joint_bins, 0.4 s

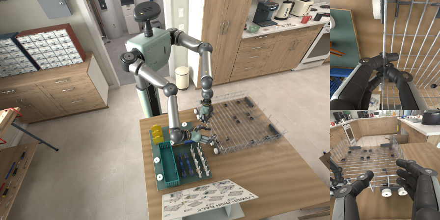R joints 68 -15 111 61 -74 -104 38, 735 -205 179, 58 77 -27, 80 -60 1, 48, tips 0 -33 145, 23 31 146, 0 32 147, -23 32 147. L joints 90 -3 -111 60 -61 5 29, 633 -73 98, 16 -13 -98, 61 79 0, 0, tips 0 -13 136, 23 16 136, 0 -22 152, -23 10 141. Torso joints 836. Base. Camera 914 -732 1014, -49 45 -75, 75 66 -10

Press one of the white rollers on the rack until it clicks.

128 128 128 128 128 128 128 98 128 128 128 128 128 128 128 128 128 128 128 128 128 128 128 129 128 127 128 15 128 149 136 128 108 136 128 131 125 128 111 132 128 128 128 128
